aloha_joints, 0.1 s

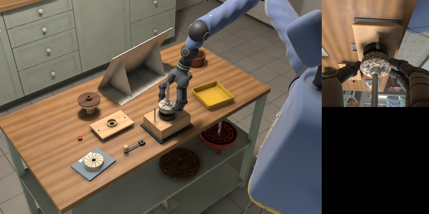R joints 112 51 -112 129 -53 3 11, 645 -124 985, 17 39 -91, -92 39 0, 71, tips 0 -47 176, 15 46 178, -15 46 178. Torso joints 660. Camera 24 1093 2122, 36 -67 -64, -87 -49 1
[1.959, 0.890, -1.956, 2.251, -0.929, 0.053, 0.198, 0.47, 0.000, -0.047, 0.176, 0.015, 0.046, 0.178, -0.015, 0.046, 0.178, 0.660]

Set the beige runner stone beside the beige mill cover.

[2.010, 0.866, -1.921, 2.220, -0.962, 0.127, 0.226, 0.37, 0.000, -0.021, 0.171, 0.015, 0.026, 0.174, -0.015, 0.025, 0.174, 0.661]
